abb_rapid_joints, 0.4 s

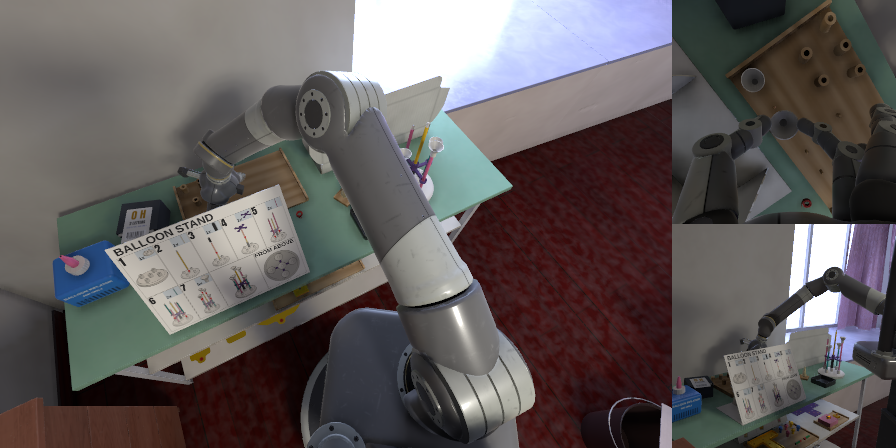R joints -31 63 30 80 -44 33 67, 488 578 108, 7 31 -95, 100 -8 4, 34, tips 0 -29 176, 30 114 165, 0 28 177, -30 114 165. Torso joints 867. Camera 5 166 938, 48 6 -87, 12 -99 0
MoveAbsJ [-30.9,63.2,30.3,80.2,-43.8,33.2,67.3], vmax, fine, tool0;
g_MoveTo 34.0;
Set_thumb [0.0,-29.2,175.6];
Set_index [30.3,114.1,165.4];
Set_middle [0.0,28.1,177.5];
Set_ring [-30.3,114.5,165.2];
Set_torso [866.6];

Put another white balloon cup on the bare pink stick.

MoveAbsJ [-23.1,55.0,30.2,87.7,-41.2,32.9,70.8], vmax, fine, tool0;
g_MoveTo 18.9;
Set_thumb [0.0,-21.7,173.7];
Set_index [30.3,101.3,173.9];
Set_middle [0.0,17.9,175.0];
Set_ring [-30.3,101.5,173.8];
